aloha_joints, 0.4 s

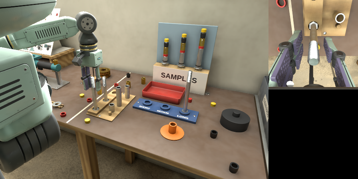R joints -79 102 74 117 72 99 139, 612 131 891, 0 0 -100, 1 -100 0, 38. Torso joints 571. Base. Camera 66 -329 1236, 79 39 -47, 44 -90 -1
[-1.386, 1.775, 1.289, 2.049, 1.255, 1.723, 2.418, 0.32, 0.571, 0.000, 0.000, 0.000]

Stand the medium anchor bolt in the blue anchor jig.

[-1.387, 1.774, 1.289, 2.051, 1.257, 1.722, 2.418, 0.00, 0.571, 0.000, 0.000, 0.000]
